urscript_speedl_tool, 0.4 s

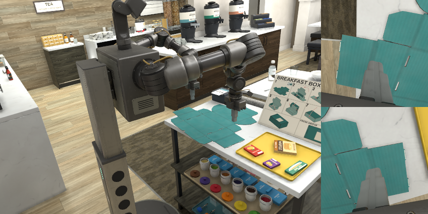R 336 617 1138, -1 100 0, 46 0 -89, 0. L 156 617 1492, -1 100 -1, 46 0 -89, 0. Base. Camera 719, -4 41 91, 99 10 0

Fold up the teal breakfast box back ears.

speedl(in_tool([0.101, 0.000, 0.158, 0.00, 0.00, 0.02]), a=5) # right
rq_move(255) # right
speedl(in_tool([0.104, -0.009, 0.158, 0.02, 0.01, 0.02]), a=5) # left
rq_move(254) # left
set_base([0.000, 0.000, 0.000])
